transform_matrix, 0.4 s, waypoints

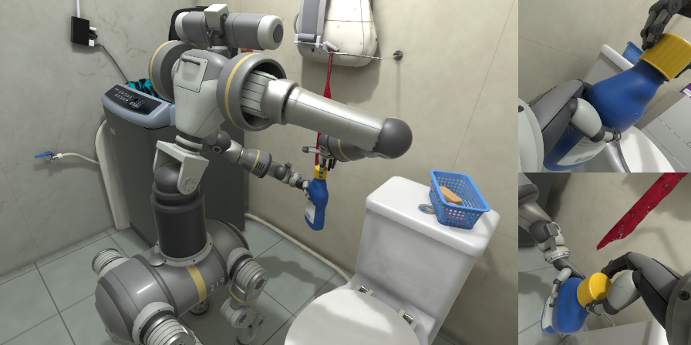R 548 -194 344, 8 5 -100, 86 50 10, 41, tips 16 2 105, 20 57 106, 9 56 106, -11 48 102, -23 50 92. L 541 -188 223, -52 -83 -21, -85 53 0, 57, tips 12 -6 105, 17 -75 105, 2 -75 105, -11 -74 102, -24 -72 92. Camera -371 -748 898, 63 61 -48, 71 -71 2
right matrix: -0.501 0.861 0.084 0.548 0.865 0.499 0.050 -0.194 0.001 0.098 -0.995 0.344; gripper: 0.041; thumb: 0.016 0.002 0.105; index: 0.020 0.057 0.106; middle: 0.009 0.056 0.106; ring: -0.011 0.048 0.102; little: -0.023 0.050 0.092
left matrix: -0.110 -0.849 -0.517 0.541 -0.178 0.529 -0.830 -0.188 0.978 0.001 -0.209 0.223; gripper: 0.057; thumb: 0.012 -0.006 0.105; index: 0.017 -0.075 0.105; middle: 0.002 -0.075 0.105; ring: -0.011 -0.074 0.102; little: -0.024 -0.072 0.092

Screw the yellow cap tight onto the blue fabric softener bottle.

right matrix: -0.501 0.861 0.085 0.548 0.865 0.499 0.050 -0.194 0.001 0.099 -0.995 0.342; gripper: 0.026; thumb: 0.018 0.051 0.092; index: 0.016 0.029 0.094; middle: 0.004 0.035 0.095; ring: -0.011 0.049 0.102
left matrix: -0.118 -0.846 -0.519 0.540 -0.190 0.532 -0.825 -0.188 0.975 0.001 -0.223 0.226; gripper: 0.042; thumb: 0.017 -0.054 0.088; index: 0.017 -0.046 0.101; middle: 0.003 -0.059 0.103; ring: -0.010 -0.066 0.102; little: -0.024 -0.070 0.091
